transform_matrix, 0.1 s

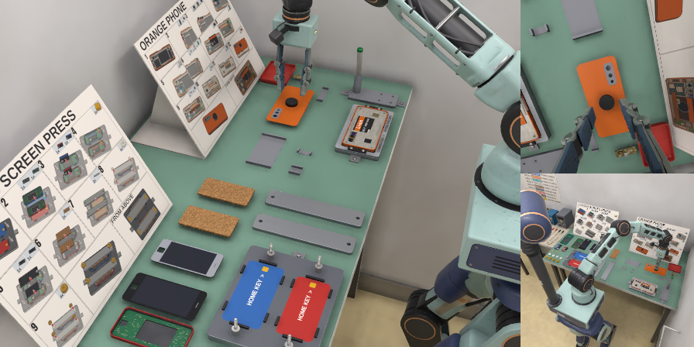R 555 -336 68, 0 -1 -100, 100 0 0, 46. Base. Camera 177 984 933, 25 -72 -64, -94 -34 2
matrix: -0.002 1.000 -0.004 0.555 1.000 0.002 -0.008 -0.336 -0.008 -0.004 -1.000 0.068; gripper: 0.046
base: 0.000 0.000 0.000

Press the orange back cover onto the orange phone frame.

matrix: -0.004 1.000 -0.004 0.554 1.000 0.004 -0.008 -0.335 -0.008 -0.004 -1.000 0.058
